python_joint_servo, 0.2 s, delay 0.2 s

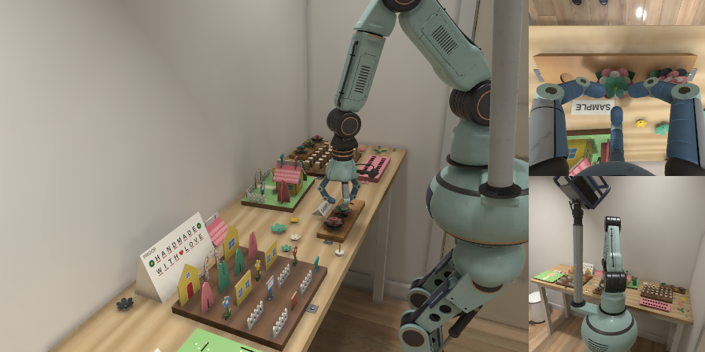R joints -31 29 130 -12 16 -18, 302 194 53, 0 1 -100, 50 86 1, 33, tips 0 -25 132, 22 12 132, -21 12 132. Torso joints 291. Base. Camera -3 1241 616, 43 -81 -39, -89 -45 -5
arm.servo_j([-0.537, 0.498, 2.261, -0.212, 0.281, -0.306])
arm.gripper.move(0.033)
arm.move_thumb(0.000, -0.025, 0.132)
arm.move_index(0.022, 0.012, 0.132)
arm.move_middle(-0.021, 0.012, 0.132)
torso.move(0.291)
base.move(0.000, 0.000, 0.000)

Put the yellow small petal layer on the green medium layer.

arm.servo_j([-0.525, 0.566, 2.038, -0.135, 0.433, -0.440])
arm.gripper.move(0.028)
arm.move_thumb(0.000, -0.022, 0.131)
arm.move_index(0.018, 0.010, 0.131)
arm.move_middle(-0.018, 0.010, 0.131)
